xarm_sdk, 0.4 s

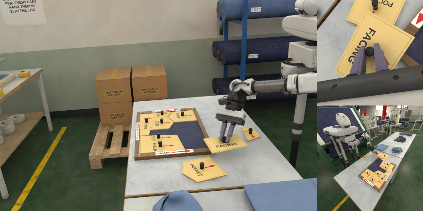R 625 226 80, 38 48 -79, 78 -63 -1, 17. Base. Camera 899 1260 647, -1 -93 -36, -100 4 -7
arm.set_servo_cartesian([625.3, 226.4, 80.1, -179.5, -38.0, 50.7])
arm.set_gripper_position(129)
base.move(0.0, 0.0, 0.0)

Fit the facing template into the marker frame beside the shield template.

arm.set_servo_cartesian([646.2, 201.7, 80.5, -179.6, -37.9, 32.4])
arm.set_gripper_position(4)
base.move(0.1, 0.0, 0.0)
